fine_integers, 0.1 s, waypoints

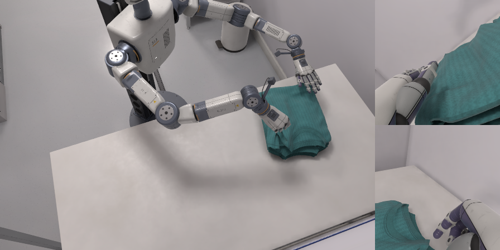R 777 -44 227, 17 34 -92, 98 -18 12, 15, tips 15 25 124, 15 68 125, 6 43 74, -10 40 66, -21 39 60. L 766 293 76, 35 -29 -89, -69 56 -45, 28, tips 55 -104 74, 26 -141 100, 4 -153 102, -18 -145 98, -40 -123 85. Base. Camera 810 -722 1333, -29 37 -89, 83 56 -4
77708,-4424,22684,-22399,-19071,-5405,1485,1505,2544,12447,1549,6764,12529,577,4293,7428,-966,3997,6611,-2106,3932,5959,76606,29282,7562,-12376,25982,-6192,2840,5526,-10370,7421,2627,-14110,10006,406,-15310,10180,-1751,-14465,9771,-3996,-12297,8513,0,0,0

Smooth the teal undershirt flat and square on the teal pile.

78796,-4425,16294,-23895,-16464,-6883,1516,1493,2486,12490,1538,6831,12482,570,4311,7440,-974,4005,6606,-2040,3913,6001,76565,29237,7425,-12417,25972,-6170,2892,5493,-10386,7437,2685,-14413,9561,425,-15328,10243,-1800,-14531,9707,-4029,-12246,8559,1,0,2
